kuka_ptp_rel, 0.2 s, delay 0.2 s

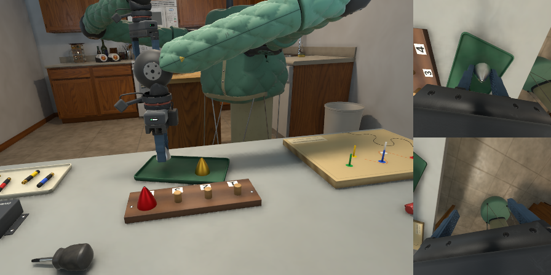R joints 100 21 -83 109 -78 97 -91, 634 98 1061, 0 0 -100, 0 -100 0, 110. L joints 110 53 -124 96 100 -71 -7, 813 401 845, 0 0 -100, -71 -71 0, 37. Torso joints 565. Camera 1148 907 1102, -66 -67 -35, -70 71 -5

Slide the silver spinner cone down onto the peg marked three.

R: PTP_REL {A1 0.00, A2 0.00, A3 0.00, A4 -0.06, A5 0.02, A6 0.02, A7 -0.05}
L: PTP_REL {A1 -0.02, A2 0.05, A3 -0.16, A4 -4.87, A5 1.13, A6 -1.20, A7 -5.54}
L: GRIP(35.3)
